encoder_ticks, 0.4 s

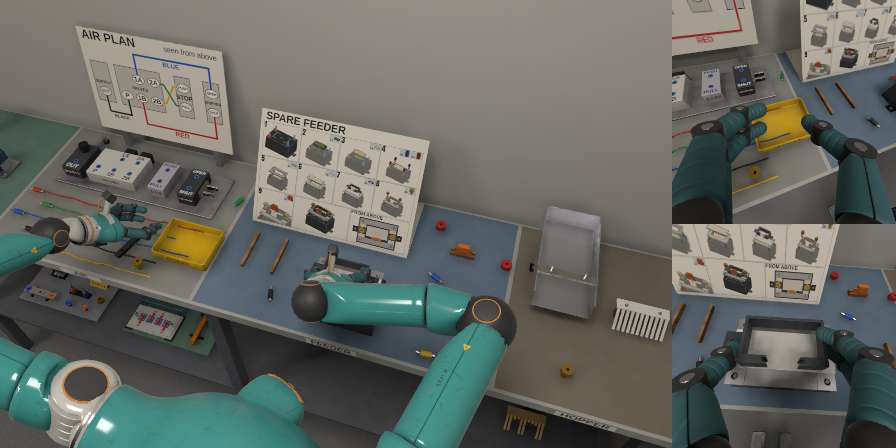R joints 97 41 -81 121 -137 90 6, 495 -23 1017, 74 2 -67, 10 -99 8, 86, tips 0 -56 145, 12 43 147, -12 53 146. L joints 80 116 -91 116 -61 13 -110, 479 440 1042, 77 -27 -58, -33 -94 0, 38, tips 0 28 146, 12 -27 147, -12 -27 147. Torso joints 481. Base. Camera -178 -278 2054, 59 23 -77, 33 -94 -3
3154,2517,1123,3425,491,3069,2114,86,0,-56,145,12,43,147,-12,53,146,2961,3367,1015,3369,1349,2197,802,38,0,28,146,12,-27,147,-12,-27,147,481,0,0,2048

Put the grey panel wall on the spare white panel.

3145,2507,1107,3429,458,3080,2133,72,0,-54,145,12,44,147,-12,46,146,2961,3367,1015,3369,1350,2197,801,38,0,29,145,12,-27,147,-12,-26,146,481,0,0,2048
